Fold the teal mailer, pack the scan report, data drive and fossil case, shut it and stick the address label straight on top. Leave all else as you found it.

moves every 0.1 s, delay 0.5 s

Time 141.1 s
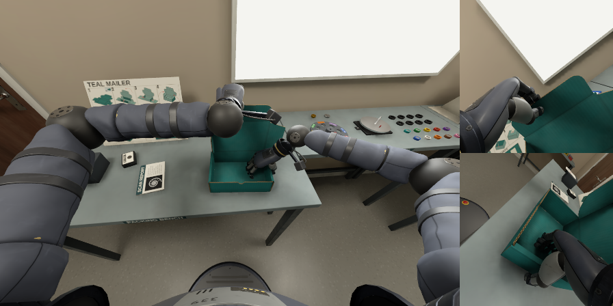C547 R533635341506600501400506497063t515508624i522586625m504586625r488586621l473588609e612571294 L505570362506578562494563422000t516463624i522448625m504449624r487450622l472444609e420554315 E500548

L501516492508499499500e505507501
Ri500499500m500497501r500497500l500496500 L501518494506499500500
Rt500508500i500496500m501497500r500495500l500494500 L501520496504500500500t502476489i498515493m500506497r502508496
Rt501517498i500491499m501495499 L501521498504500499500
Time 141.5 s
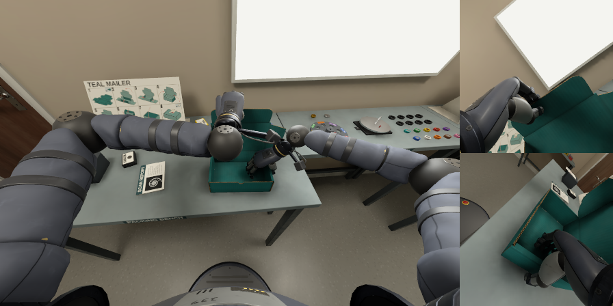C547 R533635341506600501400506497064t515508624i521586625m503587625r488586621l473588609e612571294 L505571357506566574495575434000t516463624i522447625m504448624r487450622l472443609e420557315 E500548

Rt502525496i499486499m501493499 L501522498504499499500
Rt501515498i499488500m500495500 L501521499503499500500
Rt501511499i499486500m500496500r500495500l500496500 L501520501503500500500i498514494r501506497
Rt500506499i500488500m500499500 L501520502
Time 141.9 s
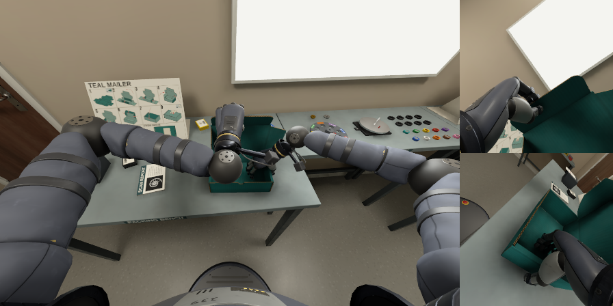C547 R533636341506600502400506498064t515508625i521586626m503586625r488584621l473585609e612571294 L505574353507557582495582443000t516460623i522447625m504447624r487449623l473444609e422561316 E500548

Rt500503500i500489500 L501519503t502482493i499509496m500503498r501504498e503508499
Rt500501500i500490500m500501500 L502519504t501494498i501503499m500502499r500501500e503505500
Rt500501500i500492500 L503521505t500500499i501499500m500501500r500499500l500499500
Rt501500500m500502501 L503521504t500501500i501499500m501500500r500499500l500497500
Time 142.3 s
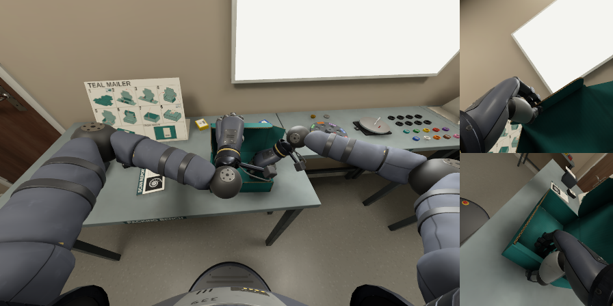C547 R533636341506600501400506498053t515516624i521588625m504581625r488581621l473582609e612571294 L505580350507551586496586449000t515461624i521449624m504449624r488450622l473446609e423565315 E500548

L502518503t500496499m501503499r501502499l500498500
Rt500499500i499494501 L502515502t500496499i500500499m500503499r501501499l500498500
L502514502t501498498i500496499m500499498r500495500l500493500
L502514502t501504498i500488499m500493498r500490498l500492500
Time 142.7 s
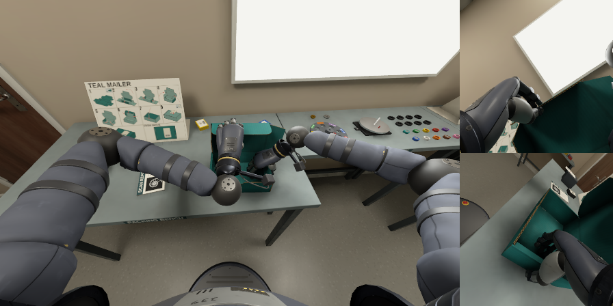C547 R533636341506600501400506498054t515514624i521587625m504580625r488576621l473578609e612571294 L506585350507548587496588452004t515465625i521447625m504445624r487447622l473446609e425568316 E500548

L502512502i500486500m501493498r500490498l500491501
Li500491500m501495499r501491498l499492501
Lt500501501i500498501r500495499
Lm500501500r500499500
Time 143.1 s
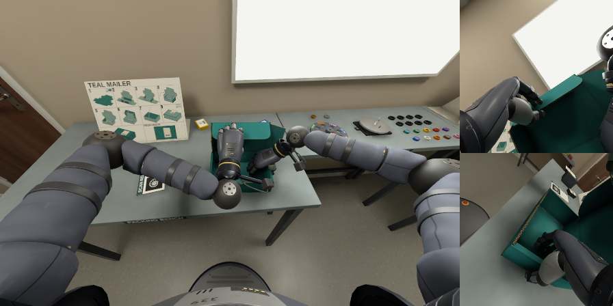C547 R533636341506600501400506498056t515513624i521587625m504580625r488576621l473578609e612571294 L506589349507549587496587451014t514470625i521445625m504439626r487443623l473443609e425570315 E500548

Rt500499500 Lm500503501r500501501
Lm500504500
Li499502500m500505500r500501500
Lm500506500
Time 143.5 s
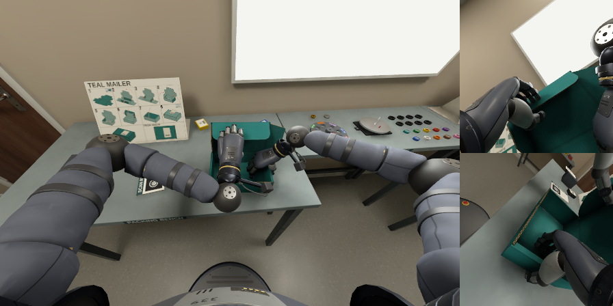C547 R533636341506600501400506498056t515512624i521587625m504580625r488576621l473578609e612571294 L506592348507550586496587450029t515474623i521431624m504429624r488431621l473432610e425572314 E500548

R505509501 L500498502t500505500i499496500m500500499r500495500l500494500
R507499500500498495500 L500487498i500495500m500499499r500495500e500490502
R509488500499498497500i500494500m500502500r500501500l500501500 L501477490497500500500t500507500i500493500m500496500r500494500l500493499e502486503
R508476500498500502500t500498500i500500501m500503500r500505500l500505501 L502472479493500501500i501495500m500497500r500496500e504485504
